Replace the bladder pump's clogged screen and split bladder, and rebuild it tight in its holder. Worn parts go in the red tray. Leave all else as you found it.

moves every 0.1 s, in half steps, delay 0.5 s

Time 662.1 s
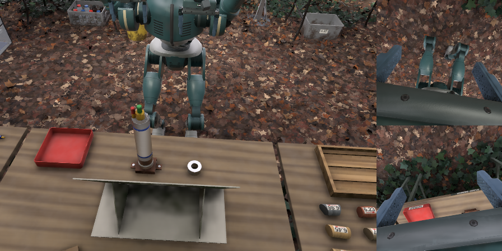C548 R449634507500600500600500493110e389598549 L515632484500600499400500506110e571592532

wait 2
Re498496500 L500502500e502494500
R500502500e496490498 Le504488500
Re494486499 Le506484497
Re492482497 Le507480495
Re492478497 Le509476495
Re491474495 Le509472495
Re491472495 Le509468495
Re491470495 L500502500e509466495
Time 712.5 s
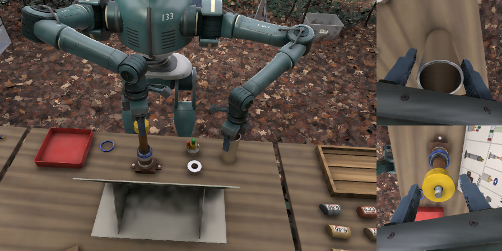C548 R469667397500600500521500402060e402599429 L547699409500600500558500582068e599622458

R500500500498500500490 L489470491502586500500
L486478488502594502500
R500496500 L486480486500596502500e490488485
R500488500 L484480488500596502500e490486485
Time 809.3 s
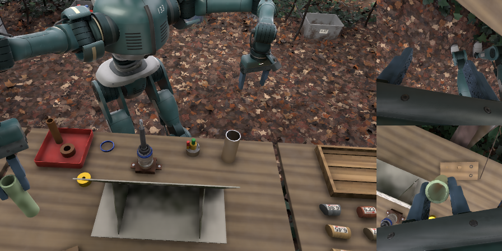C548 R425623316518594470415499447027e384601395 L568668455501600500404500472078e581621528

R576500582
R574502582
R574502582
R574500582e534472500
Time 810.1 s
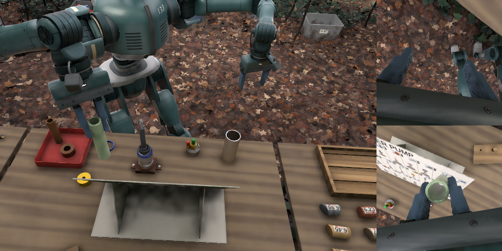C548 R457620350518594470415499447027e384597397 L568668455501600500404500472078e581621528

R574500582e563464507
R574502582502498500500e568464512
R574502582e572468516
R574504580e575472517
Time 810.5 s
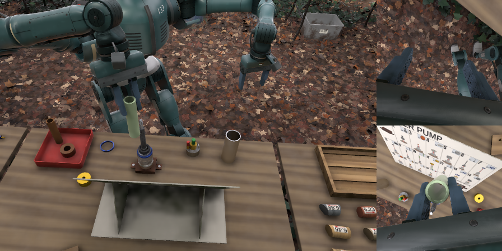C548 R473620368518594470415499447027e392591396 L568668455501600500404500472078e581621528

R570506576
R563510569
R549514555
R535516538
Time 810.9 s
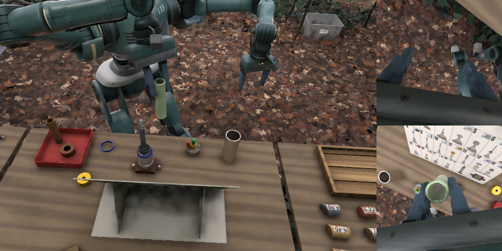C548 R489621385518594470416499446027e406584398 L568668455501600500404501472078e581621528

R518510520
hold
R500500500
hold
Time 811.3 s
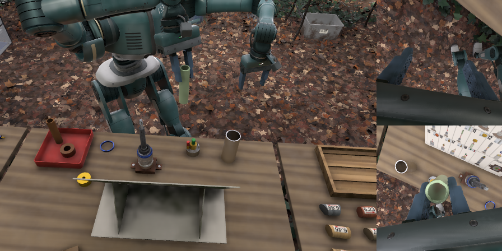C548 R503622400518594471416500446027e421578402 L568668455501600500404501472078e581621528

B500500499
B500502493
B501504482
B501507470
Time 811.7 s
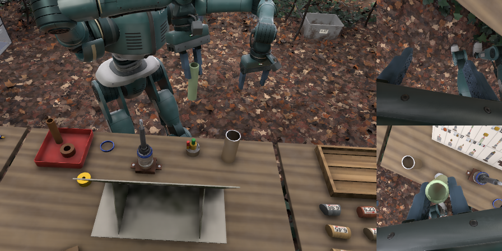C548 R509624407519594471416500446027e427578403 L568668455501600500404500472078e581621528

B502510458
B502513447
B503515437
B503517431
B503518426
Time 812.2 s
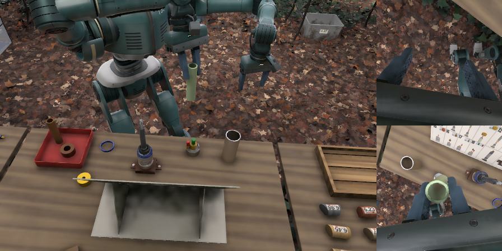C548 R508624407518594470415500447027e425578404 L568668453501600500404500474078e583621526

B503518424
B504518423
B504518425
B504517429
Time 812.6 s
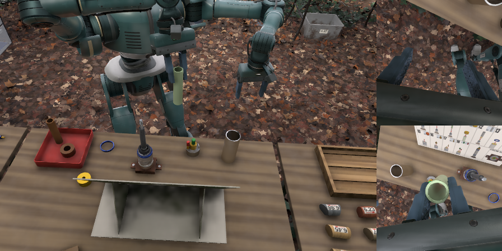C548 R496624401513594468408500462027e414578411 L562668438500600500401500489078e589621508

R500500500 B503515436
B502513444
B502511454
B501508466
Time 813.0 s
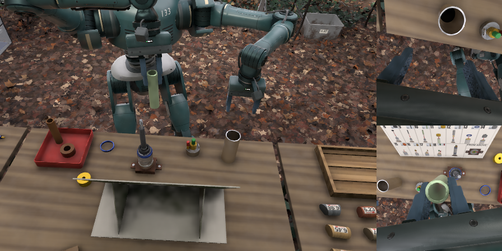C548 R481624397507594466402500481027e401578425 L553668420500600500400500509078e592621480

B501505478
B500502490
hold
hold
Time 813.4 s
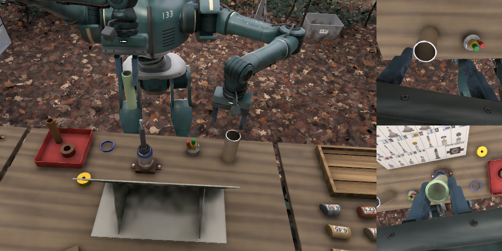C548 R464624396500594465400500501027e392578440 L539668404500600500404500530078e591621455

hold
hold
R519516508 L515512510500496500500
R540532515 L531524522500490500500
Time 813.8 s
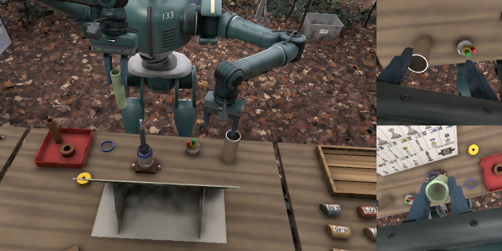C548 R456624397496594465401500511027e390578445 L532668397500600500408501538078e589621446

R551540518 L544534533500488500500
R551540518 L549538536500488500500
R540534515498500500500 L546538535500488500500
R529524511 L540532531500488500500
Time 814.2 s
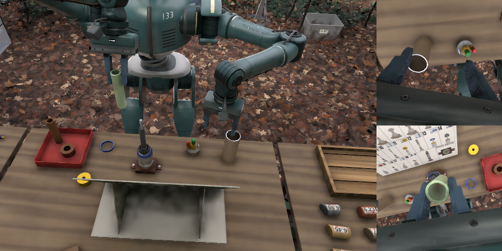C548 R457624397496594465401500511027e390578445 L532668397500600500408500538078e589621447

R515512506 L529524525502490500500
L520516516502490500500
L509508507
hold
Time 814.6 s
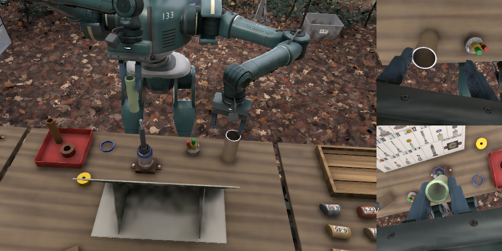C548 R466632400496594465401500511027e397578442 L541675404500600500405500531078e595624455

hold
hold
R498502482
R494506466
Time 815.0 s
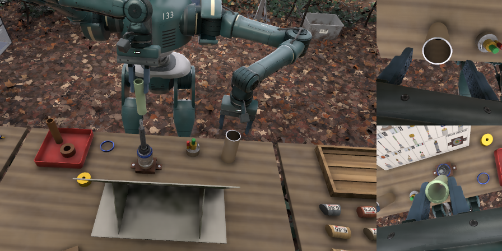C548 R470635402496593464401500511027e400579441 L548680409500600500403500523078e600626463

R495526472
R498544486
R500554496
R502556498500500498500
R500558500
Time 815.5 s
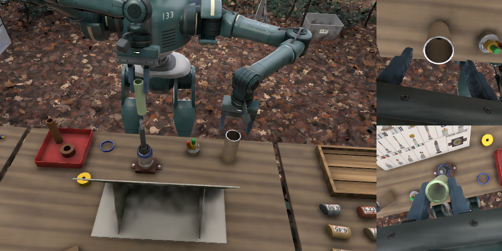C548 R470635400496593464401500510027e400579441 L548681409500600500402500522078e600626463

R500556500
R500556500e507514489
R500556500
R500554502500500500497
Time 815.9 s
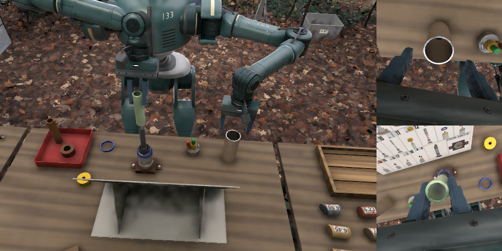C548 R469643396496593464401500510027e400583438 L548681409500600500402500522078e600626463

R500552500500500500496
R500542500500500500508
R500530500
R500516500
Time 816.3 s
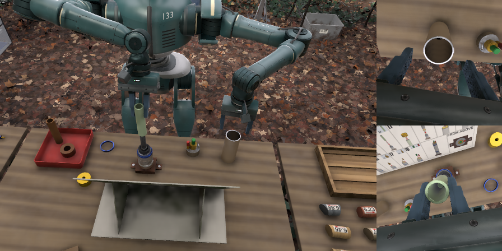C548 R469656396497593465401500511027e400587435 L548680409500600500402500522078e600626463

hold
hold
hold
hold
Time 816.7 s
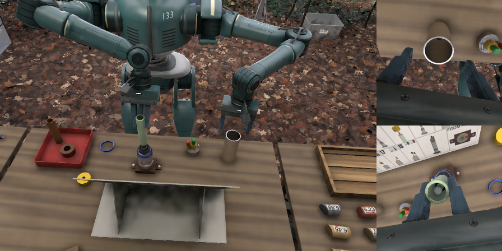C548 R469667396497593465401500511027e402591432 L548681409500600500402500522078e600626463

R500506502
R500514502
R500518502
R500514500500492502500
R500512500500456502500
R500510500500416500500
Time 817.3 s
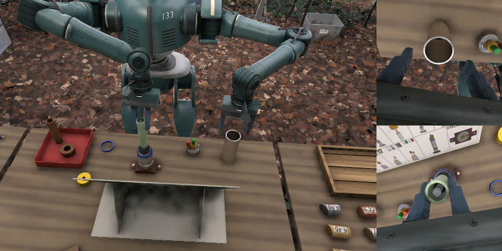C548 R469669396496593464401500510027e402592432 L548681409500600500402500522078e600626463

R500508500500398498500e432528508
R502504500500402498500
R502500500500436500500
R500500500500474500500
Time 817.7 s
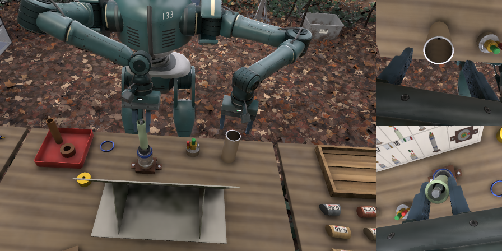C548 R469672396497593464400500510027e402594431 L548681409500600500402500522078e600626463

hold
hold
R500508500
R500514500500500500516
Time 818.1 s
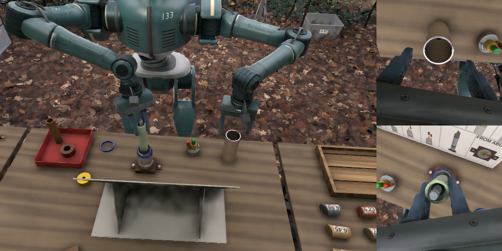C548 R469674396520594471417500445027e390599432 L548681409500600500402500522078e600626463

R500512500
hold
hold
R500496500500500500527
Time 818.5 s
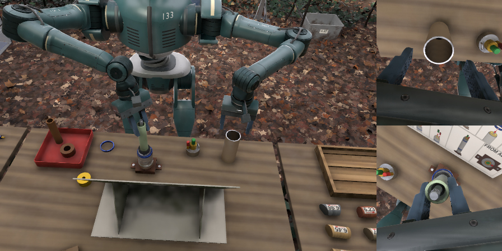C548 R470674396523594473424500435027e388601432 L548681409500600500402500522078e600626463

R500472500
R500444500
R500418500
R494406499500502502500
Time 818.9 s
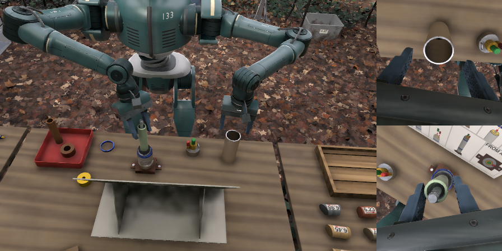C548 R470676396523594473424500435043e388602432 L548681409500600500402500522078e600626463

R471412489502502504500e481462526
R443430481505502505500
R416456472507504505500
R401480467507506505500
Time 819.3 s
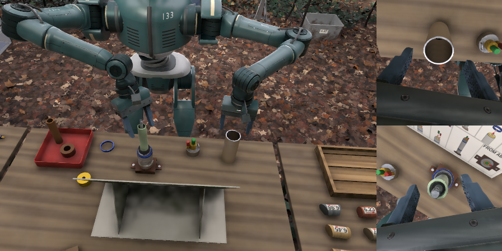C548 R470670397523593473424500435070e387600433 L548681409500600500402500522078e600626463

R395494464507506507500
R395502464509504507500
R399518466509504507500
R403536467507506507500e468522516
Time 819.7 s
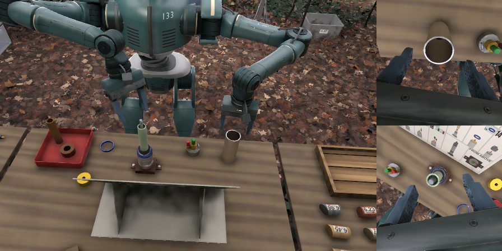C548 R463652395521594474423500436070e383593438 L548681409500600500402500522078e600626463

R416556472507506507500e475524509
R431574476507504505500e482532500
R448592482509504505500
R462602488509506505500
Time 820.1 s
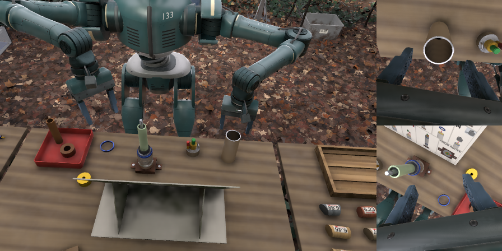C548 R441649388516597479421500439070e372596443 L548681409500600500402500522078e600626463

R475606493507506507500
R485608496507504507500
R492606499507504505500
R496604500507506505500e521538475
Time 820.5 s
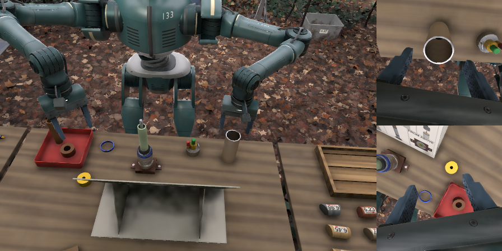C548 R425658382512598484419500442070e366602445 L548680409500600500402500522078e600626463

R498594502509506505500e525534475
R500580502509504505500
R500560502507504505500
R500540502506504503500
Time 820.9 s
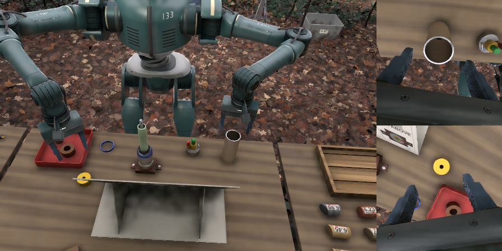C548 R417683380506599491416500445070e367612442 L548681409500600500402500522078e600626463

R500520502504502502500
hold
hold
hold
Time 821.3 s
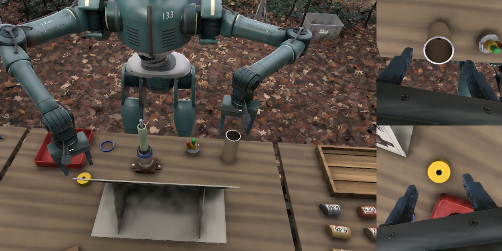C548 R416704380502600497414500448070e372620436 L548680409500600500402500522078e600626463

R500518500500502500490
R500536500
R500548502500500502500
R500546500
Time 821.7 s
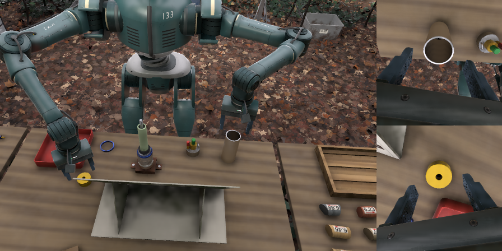C548 R416709381500600500414500450070e374623435 L548681409500600500402500522078e600626463

R500536500
R500524500
hold
hold
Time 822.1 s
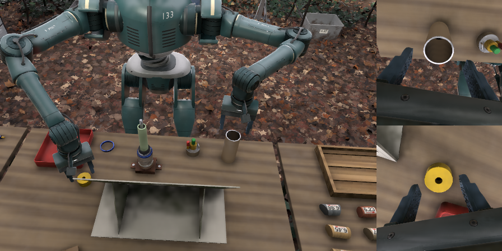C548 R416714381500600500413500450060e375625434 L548681409500600500402500522078e600626463

hold
R500500498500500500460
R500500498500500500460
R500500500500500500460
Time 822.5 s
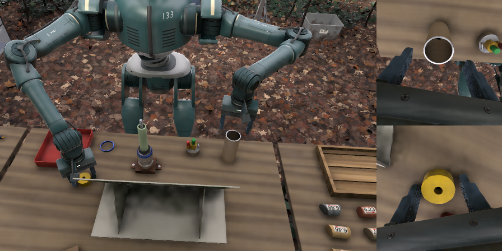C548 R416721381499600500413499450060e377629433 L548681409500600500402500522078e600626463

R500500500500500500460
R500500500500500500490
R500500500500500500490
R500500500500500500490
R500500500500500500490
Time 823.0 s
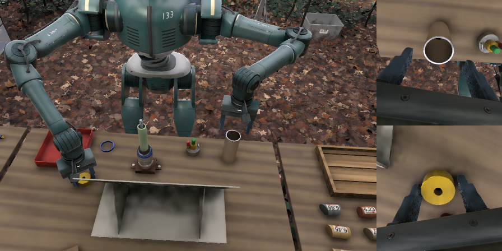C548 R416721381499600500413499450050e377629433 L548681409500600500402500522078e600626463

hold
hold
hold
hold
R500500500500500500518
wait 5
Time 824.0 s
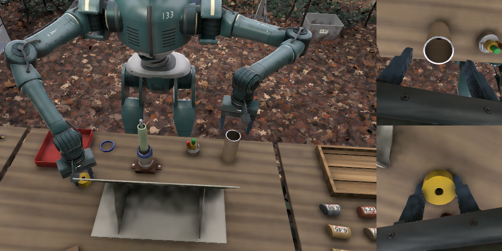C548 R416721381499600500413499450042e377629433 L548681409500600500402500522078e600626463

R500488500500500498510
R500470500
R500454500500500500500
R500450502
R500456500
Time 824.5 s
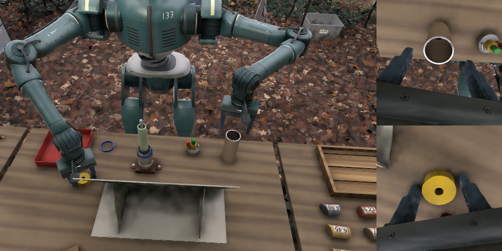C548 R416721381499600500413499450060e377629433 L548681409500600500402500522078e600626463

R500474500
R500488500
hold
hold
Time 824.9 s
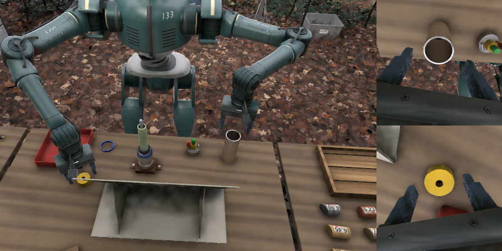C548 R416714381500600500413500450070e375626434 L548681409500600500402500522078e600626463

hold
R500520500500500500490
R500538500
R498548500e509520493
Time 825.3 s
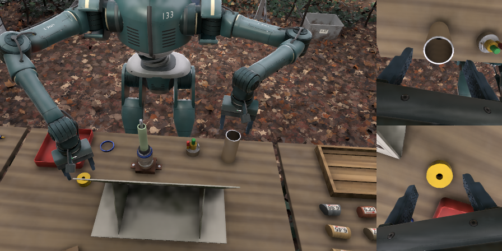C548 R416709381500600500413500450070e374623435 L548681409500600500402500522078e600626463

R500548498e511518495
R500538500
R500524500
R500512500500500498500
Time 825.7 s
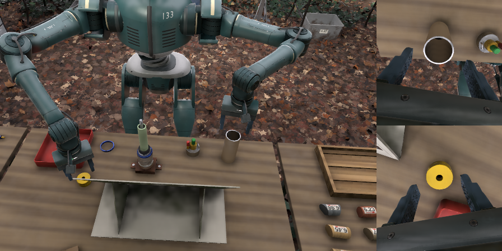C548 R416712381500600500413500450060e374624435 L548681409500600500402500522078e600626463

hold
hold
R500498500500500500460
R500498500500500500460
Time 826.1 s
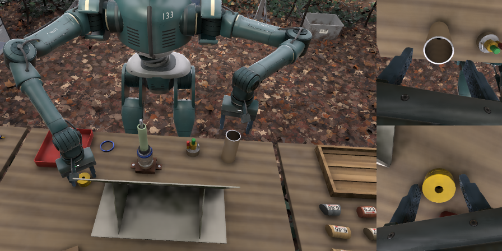C548 R416720381500600500413500450060e376628433 L548680409500600500402500522078e600626463

R500500500500500500460
R500500500500500500460
R500500500500500500460
R500500500500500500490
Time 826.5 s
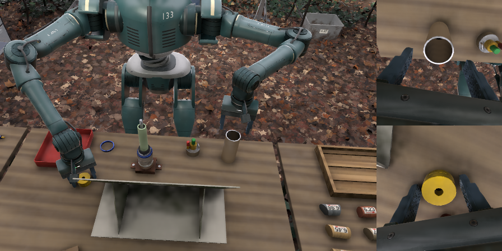C548 R416722381501600500413501450060e377629433 L548681409500600500402500522078e600626463

R500500500500500500490
R500500500500500500490
hold
hold
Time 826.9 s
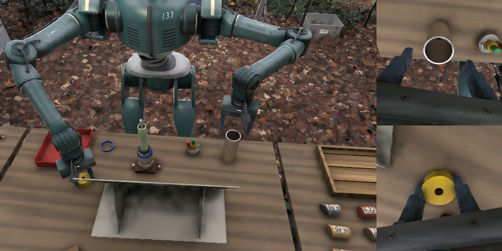C548 R416721381501600500413501450042e376629433 L548681409500600500402500522078e600626463

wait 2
R500482500
R500458500
R500430500
R500412500
R500398500
R500392500
R502388502e492444515
R504390503e496444515
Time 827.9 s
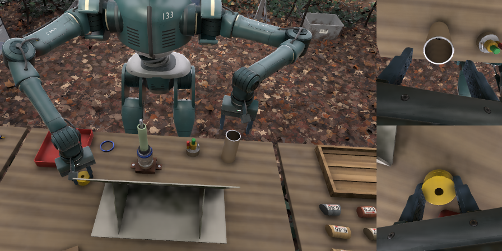C548 R416719381501600500413500450042e375627434 L548681409500600500402500522078e600626463

R511390507
R519392508
R532398514
R547404519
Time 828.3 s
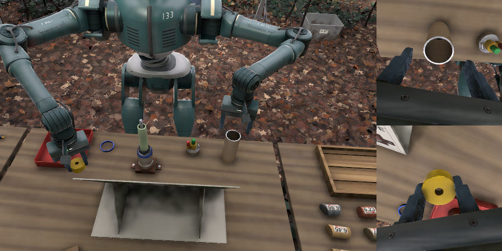C548 R416696381501600500413501450042e372617437 L548681409500600500402500522078e600626463

R564420527
R581438535
R593462539e547464488
R600480542
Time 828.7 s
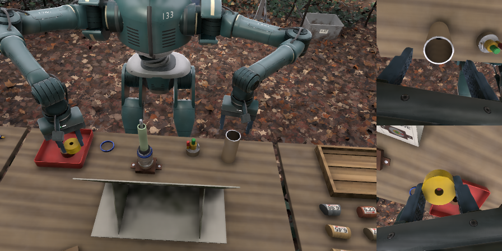C548 R418672382501600500413501450042e371606440 L548680409500600500402500522078e600626463

R602496544
R600502542
R589508538
R574510531
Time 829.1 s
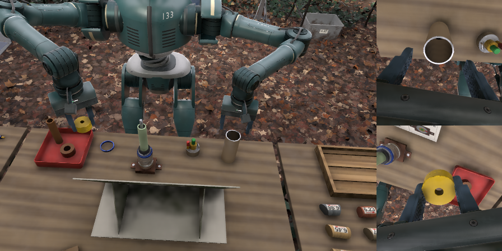C548 R432655387501600500413501450042e377597439 L548681409500600500402500522078e600626463

R553514522
R534516514
R517510508
hold
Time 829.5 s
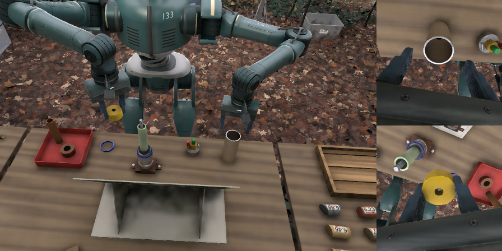C548 R453652396500600500413500450042e389593435 L548681409500600500402500522078e600626463

hold
hold
R505500489 L502524500500498500490
R512500480 L504548498
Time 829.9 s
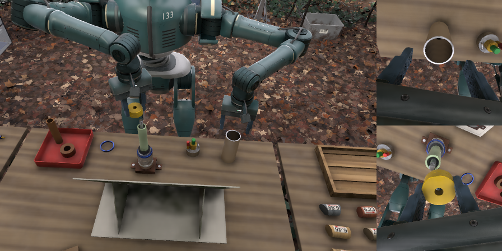C548 R466655401501600500413500450042e397592433 L548681409500600500402500522078e600626463

R514500478502500502500 L504562500
R510502483 L500562500
R505512491500500500500 L500550500498500500500
R502522498 L500534500498500500460
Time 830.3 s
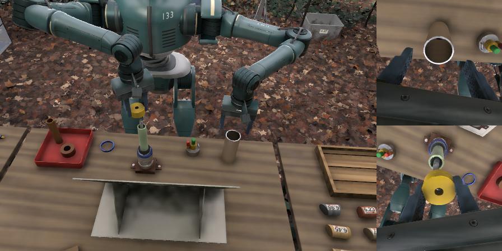C548 R467656401501600500413501450042e398593432 L548681409500600500402500522078e600626463

R500532500 L500516502500500500460
R500536500 L500504500500500500460
R500534500e502508496 L500500500500500500460
R500526500500508500500 L502500500500500500490
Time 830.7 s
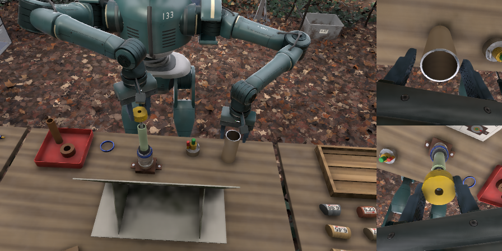C548 R469656397500600501413501450042e402594431 L548694409500600500402500521068e600630463

R500516500500544500500 L502500500500500500490
R500508500500584500500 L500500500500500500490
R502504500500604500500
R502504500502606500500
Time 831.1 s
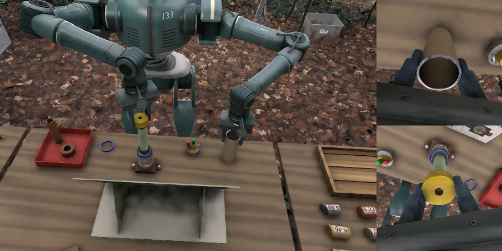C548 R469663397500600501413501450042e402597430 L548697409500600500402500521053e599631462

R500506500502608500500e515476510
R500506500502600500500
R500504502500562500500
R500502500500522500500
